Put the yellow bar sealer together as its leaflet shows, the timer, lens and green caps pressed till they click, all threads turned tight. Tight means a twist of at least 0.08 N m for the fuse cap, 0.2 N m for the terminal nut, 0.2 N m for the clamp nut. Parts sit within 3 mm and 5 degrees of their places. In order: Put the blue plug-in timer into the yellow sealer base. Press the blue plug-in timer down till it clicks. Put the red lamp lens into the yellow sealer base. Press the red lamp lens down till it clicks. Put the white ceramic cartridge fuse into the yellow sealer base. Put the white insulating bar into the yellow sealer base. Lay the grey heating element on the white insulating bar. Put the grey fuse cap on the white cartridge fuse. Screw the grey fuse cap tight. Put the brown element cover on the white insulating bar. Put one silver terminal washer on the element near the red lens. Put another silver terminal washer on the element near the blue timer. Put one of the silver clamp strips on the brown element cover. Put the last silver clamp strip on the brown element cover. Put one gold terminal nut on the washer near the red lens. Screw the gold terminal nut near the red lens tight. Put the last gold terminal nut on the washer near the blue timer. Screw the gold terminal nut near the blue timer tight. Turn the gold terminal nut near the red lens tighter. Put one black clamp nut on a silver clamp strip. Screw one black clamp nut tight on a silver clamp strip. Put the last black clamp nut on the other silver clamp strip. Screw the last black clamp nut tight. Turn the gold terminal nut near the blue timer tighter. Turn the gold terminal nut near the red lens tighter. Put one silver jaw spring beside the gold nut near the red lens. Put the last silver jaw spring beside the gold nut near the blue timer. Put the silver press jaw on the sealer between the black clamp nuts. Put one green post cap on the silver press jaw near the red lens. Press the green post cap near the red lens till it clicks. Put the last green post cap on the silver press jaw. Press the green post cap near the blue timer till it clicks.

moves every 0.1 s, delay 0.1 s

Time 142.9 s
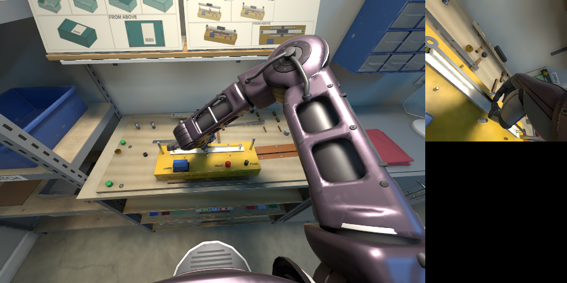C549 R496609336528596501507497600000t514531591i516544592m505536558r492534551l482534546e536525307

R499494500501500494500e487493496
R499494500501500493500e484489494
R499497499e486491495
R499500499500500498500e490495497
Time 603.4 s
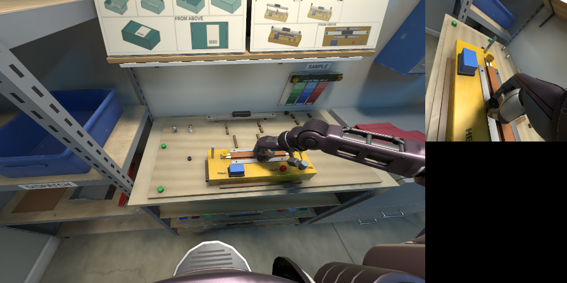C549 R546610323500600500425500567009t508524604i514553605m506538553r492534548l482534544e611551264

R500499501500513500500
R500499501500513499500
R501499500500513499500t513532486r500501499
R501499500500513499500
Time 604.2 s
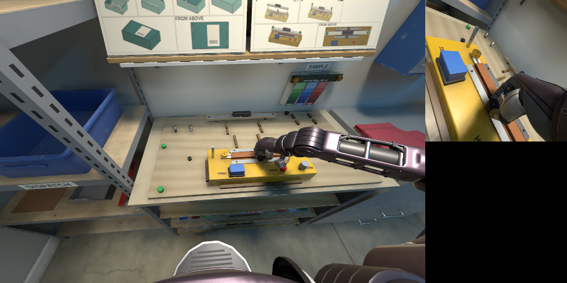C549 R546610323499600500452500588008t505524603i515552605m506538553r492536547l482535543e612552264

R501499500500506499500t519532485
R501499500500505499500
R501499500500505499500t520533484i504471485
R501499500500505499500
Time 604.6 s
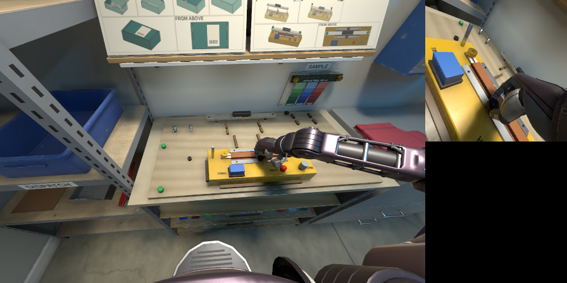C549 R546610323500600500458500591008t505524604i515552605m506538553r492536547l482535543e611552265

R499500499500500500500
R499500499t520533483
hold
hold
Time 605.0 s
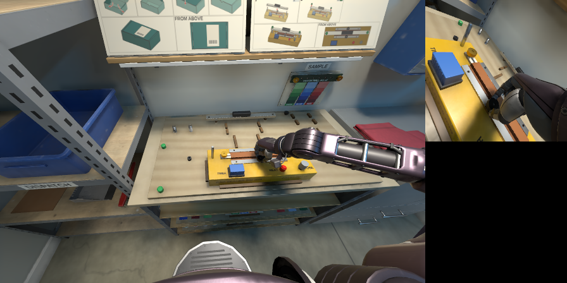C549 R546610323499600500457500590009t506524604i514552605m506538553r492536547l482535543e611552265

hold
Rt516531486i504473486
Rt510515497i501487496
Rt500499500i500501500
Rt501497500i500503500
Rt501496500i500504500
Rt504492500i500509500m500499503r500499502l500499502
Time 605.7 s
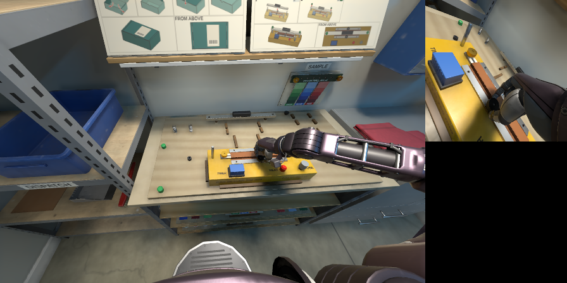C549 R546610323499600500457500590014t506521604i515555605m506538553r492536547l482535543e611552265

Rt505493501i498510500m500499506r500499505l500499503
Rt505497501i498510500m500499507r500499504
Ri497508499m500499506l501499504
R499498500t502502500r500500502
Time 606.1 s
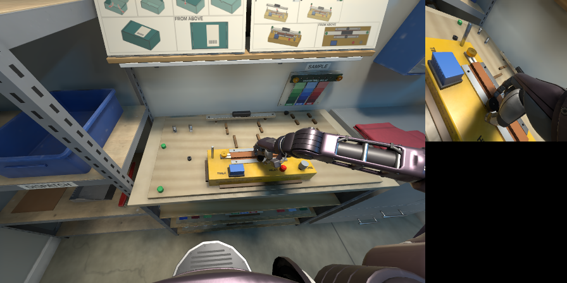C549 R546610323499600500458500591023t511515605i513565605m506536560r492534551l482534546e611552265

R499496500i498502500m499500502l500499503
R499493500i500496501r500500502
R499490499i501495501m500501501r500500502
R499487499l501500501
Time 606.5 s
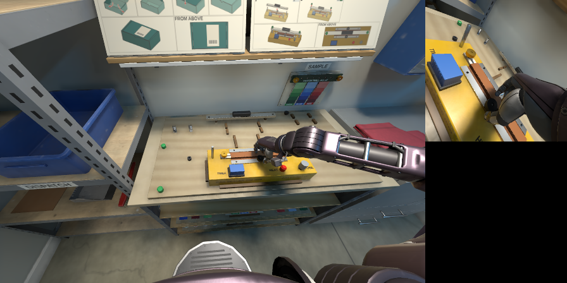C549 R546608323499600500458500591022t512516604i512565605m505536561r492534553l482533549e611552264

R499485500r500500502l501500501
R499489500
R499494500i500499500
hold
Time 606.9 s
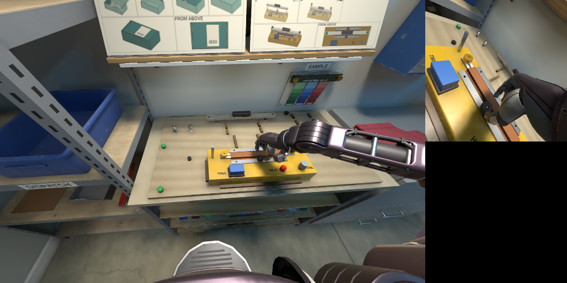C549 R546603323499600500457500591021t512517604i512563606m506537562r492534555l482533550e611551264

hold
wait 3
R499495500
R498491499500500499500
R498492499
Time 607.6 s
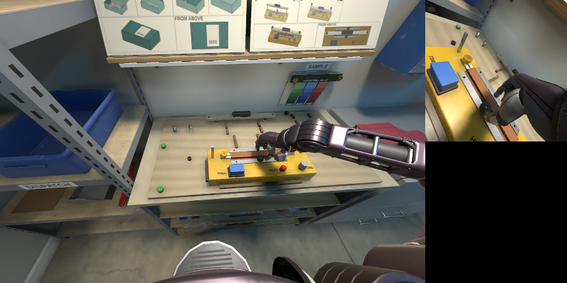C549 R546602323500600500458500591021t512517604i512562606m506537562r492534555l482533550e611550264

hold
R499499500
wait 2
B500498502
B499491510
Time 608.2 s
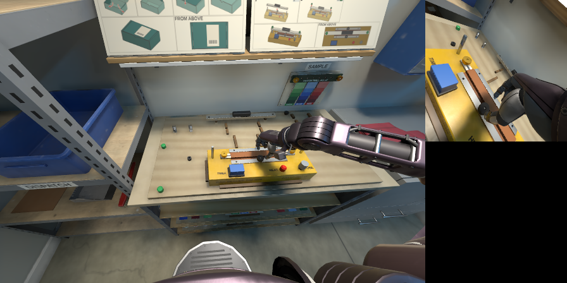C549 R546601323500600500458500591021t512517604i512562606m506537562r492534555l482533550e611550264

B497481520
B496470531
B495460541
B495452550
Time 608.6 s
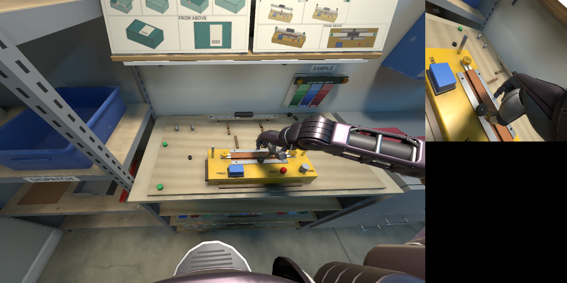C549 R547601323500600500458500591021t512517604i512562606m506537562r492534555l482533550e614550266

B494447556
B495443560
B494440563
B494438565
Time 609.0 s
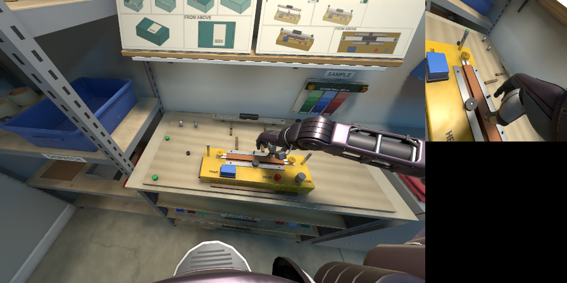C549 R546601324500600500458500591021t512517604i512562606m506537562r492534555l482533550e614550267

B494441562
B495443560
B495448555
B496455547
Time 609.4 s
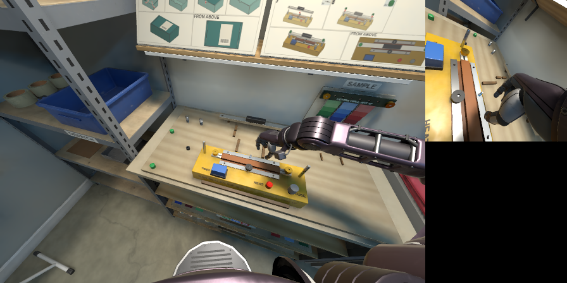C549 R546601324500600500458500591021t512517604i512562606m506537562r492534555l482533550e612550266

B496462539
B497472530
B497483519
hold
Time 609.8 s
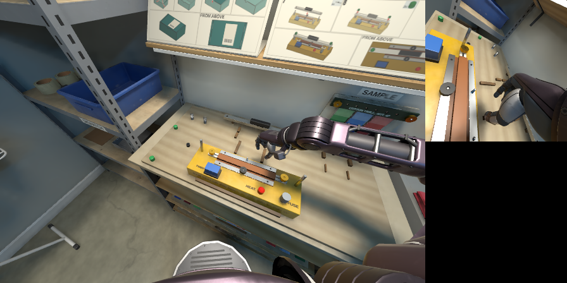C549 R545601323500600500457500591021t512517604i512562606m506537562r492534555l482533550e610550265

hold
hold
hold
hold
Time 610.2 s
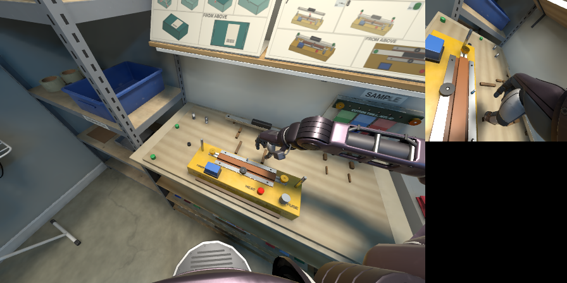C549 R546601323500600500457500590021t512517604i512562606m506537562r492534555l482533550e612550264

R508501503500504500500t500497500i500502500
R515502506500508500500
R525503510500513500500
R532505513500517500500
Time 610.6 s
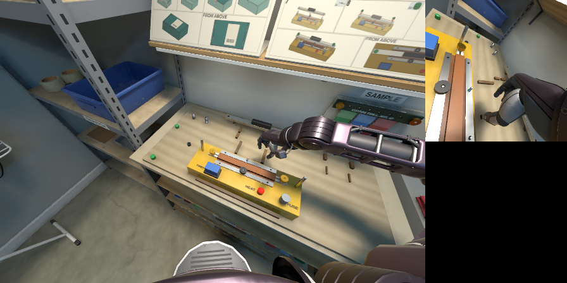C549 R550601325500600500464500593024t512515604i512564606m506537562r492534555l482533550e612551262

R537506515500520500500t501500500
R539506516500521500500
R538505516500520499500
R539505516500520499500
